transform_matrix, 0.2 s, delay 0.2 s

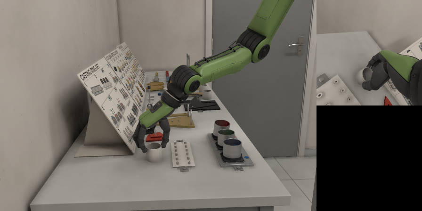R 494 -396 45, -6 -13 -99, 91 -41 0, 45, tips 15 16 124, 23 76 126, 6 75 125, -10 40 66. Base. Camera 985 229 406, -61 -74 -28, -76 65 -4
matrix: 0.406 0.912 -0.058 0.494 0.903 -0.410 -0.127 -0.396 -0.140 0.000 -0.990 0.045; gripper: 0.045; thumb: 0.015 0.016 0.124; index: 0.023 0.076 0.126; middle: 0.006 0.075 0.125; ring: -0.010 0.040 0.066
base: 0.000 0.000 0.000

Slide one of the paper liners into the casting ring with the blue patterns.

matrix: 0.407 0.912 -0.058 0.494 0.902 -0.411 -0.129 -0.396 -0.142 0.001 -0.990 0.047; gripper: 0.028; thumb: 0.016 0.024 0.123; index: 0.023 0.071 0.125; middle: 0.006 0.071 0.124; ring: -0.010 0.040 0.063
